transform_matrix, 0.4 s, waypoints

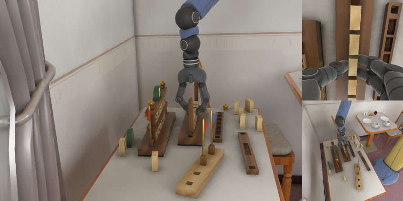R 665 -497 71, -4 1 -100, -94 33 4, 13, tips 0 -18 176, 15 17 178, -15 18 177. Base. Camera 978 854 541, -10 -95 -29, -99 12 -5
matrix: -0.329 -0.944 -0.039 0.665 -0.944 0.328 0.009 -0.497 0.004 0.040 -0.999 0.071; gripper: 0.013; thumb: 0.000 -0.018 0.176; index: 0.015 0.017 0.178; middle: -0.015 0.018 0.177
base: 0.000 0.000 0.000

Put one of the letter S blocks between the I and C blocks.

matrix: -0.328 -0.944 -0.038 0.666 -0.945 0.328 0.010 -0.497 0.003 0.039 -0.999 0.071; gripper: 0.016; thumb: 0.000 -0.020 0.176; index: 0.015 0.019 0.178; middle: -0.015 0.020 0.177
